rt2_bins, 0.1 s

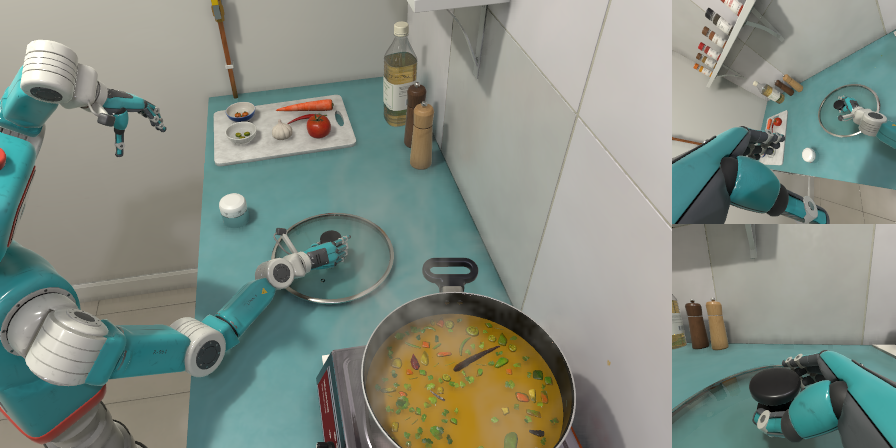R 554 -191 50, 81 35 -47, 50 -83 26, 40, tips 10 9 82, 14 68 83, 3 50 83, -8 50 80, -18 54 72. L 295 -60 414, 0 0 -100, -100 0 0, 63, tips 10 8 81, 14 -69 82, 3 -70 83, -8 -70 80, -19 -69 68. Camera -53 -724 872, 55 47 -69, 60 -79 -6

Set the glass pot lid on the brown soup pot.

0 128 128 128 128 128 128 114 128 129 128 128 128 128 128 127 128 128 127 128 128 127 128 128 128 128 128 128 128 0 128 128 128 128 128 128 128 128 128 128 128 128 128 128 128
